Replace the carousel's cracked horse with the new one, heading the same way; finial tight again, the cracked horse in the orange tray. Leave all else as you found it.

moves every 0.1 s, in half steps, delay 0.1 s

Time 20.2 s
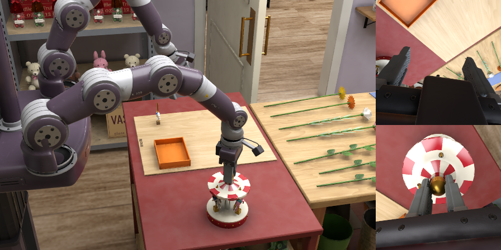C533 R535736537500600500475500403026e485636517 L496703621529595512557473578094e441591598

R498498498500430498500
R498498498500474498510
R498498498500496500508
R498498498500508500500
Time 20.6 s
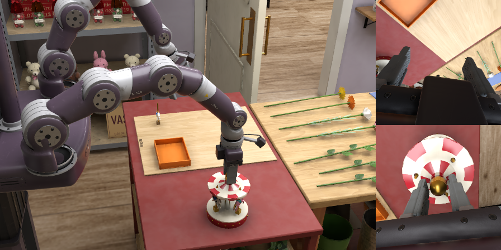C533 R535736537500600500517500401036e485635516 L496703621529595512557473578094e441591599

R498498498500550500500
R496498500500596500500
R496498500500616500500
R498498498500618500500
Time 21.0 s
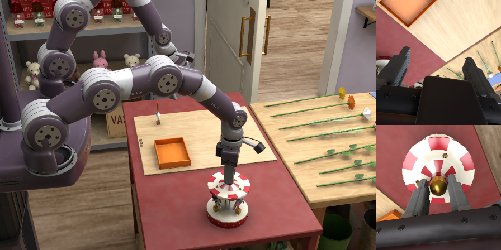C533 R535736537500600500469500405034e485636517 L496703621529595512557473578094e441591598

R498498498500618500500
R498498498500618500500
R498498498502618500500
R498498498502618500500
